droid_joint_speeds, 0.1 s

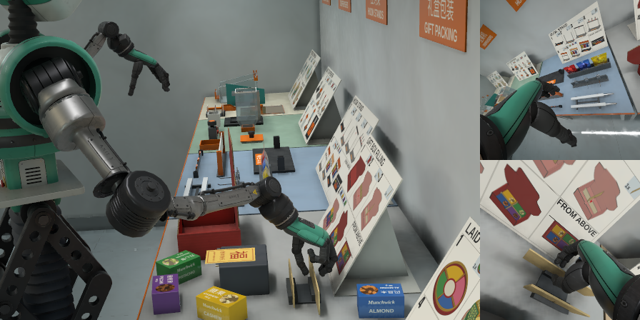R joints 19 44 -35 88 16 -59 58, 512 -338 48, 0 0 -100, 91 -42 0, 21, tips 15 29 124, 24 66 125, 6 66 125, -10 40 66, -21 39 59. L joints 11 52 29 109 57 -97 -2, 417 478 368, -1 -1 -100, -100 0 1, 96, tips 15 12 123, 21 -106 124, 4 -106 125, -13 -107 122, -28 -104 102. Torso joints 406. Base. Camera -198 -1546 697, 40 88 -26, 90 -43 -6

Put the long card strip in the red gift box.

[0.04, 0.00, -0.10, -0.10, -0.01, 0.09, 0.06, 0.74, 0.000, 0.000, 0.000, -0.003, -0.010, -0.001, 0.000, 0.000, 0.000, -0.010, 0.003, 0.005, 0.000, 0.000, 0.000, -0.02, -0.01, 0.00, 0.00, -0.01, 0.01, -0.01, 0.00, 0.000, 0.000, 0.000, 0.000, 0.000, 0.000, 0.000, 0.000, 0.000, 0.000, 0.000, 0.000, 0.000, 0.000, 0.000, 0.008, 0.000, 0.000, 0.00]
